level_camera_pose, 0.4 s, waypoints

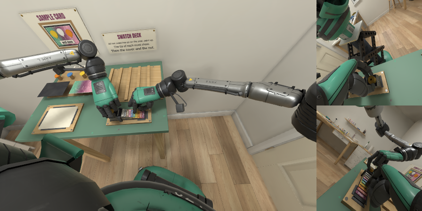R -123 410 256, -50 86 -8, -85 -51 -16, 0, tips 21 44 80, 17 51 125, 6 44 74, -10 40 66, -22 39 60. L -219 384 246, -1 100 1, -33 -1 95, 21, tips 14 -28 124, 23 -65 125, 7 -65 126, -10 -40 66, -22 -39 60. Base. Head 23 47. Camera 1244, -5 82 56, 100 7 0
R469603314450586492415449484000t500500500i500500500m500500500r500500500l500500500 L445596311499600501467499595021t500500500i500500500m500500500r500500500l500500500 B500500500 E500500

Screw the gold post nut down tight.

Ri498509501l500499499 L445596311500600500473500596002t502481494i499509497m499510496r500500497l501500498
